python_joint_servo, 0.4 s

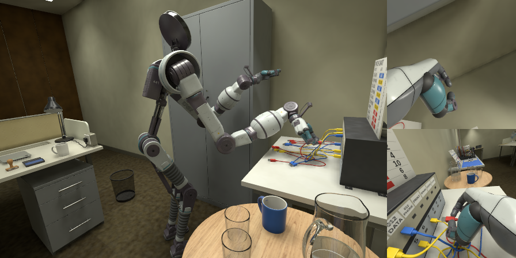R joints 43 9 17 93 -55 -109 127, 619 -628 889, 30 -60 -74, -90 -44 -1, 1, tips 25 42 133, 27 72 135, 9 56 79. L joints 59 -2 -43 108 -22 -49 133, 754 -246 1279, 49 -85 18, -87 -50 0, 7, tips 24 -39 133, 26 -78 135, 9 -54 93. Torso joints 493. Base. Camera -328 -1248 1251, 37 90 -24, 92 -40 -7
right.servo_j([0.750, 0.166, 0.297, 1.624, -0.960, -1.894, 2.218])
right.gripper.move(0.001)
right.move_thumb(0.025, 0.042, 0.133)
right.move_index(0.027, 0.072, 0.135)
right.move_middle(0.009, 0.056, 0.079)
left.servo_j([1.022, -0.036, -0.746, 1.891, -0.388, -0.851, 2.317])
left.gripper.move(0.007)
left.move_thumb(0.024, -0.039, 0.133)
left.move_index(0.026, -0.078, 0.135)
left.move_middle(0.009, -0.054, 0.093)
torso.move(0.493)
base.move(0.000, 0.000, 0.000)

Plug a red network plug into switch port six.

right.servo_j([0.853, 0.190, 0.327, 1.363, -0.955, -1.808, 2.342])
right.move_thumb(0.027, 0.061, 0.123)
right.move_index(0.031, 0.054, 0.125)
left.servo_j([1.023, -0.036, -0.747, 1.890, -0.387, -0.849, 2.317])
left.gripper.move(0.006)
left.move_thumb(0.024, -0.040, 0.133)
left.move_middle(0.009, -0.054, 0.092)
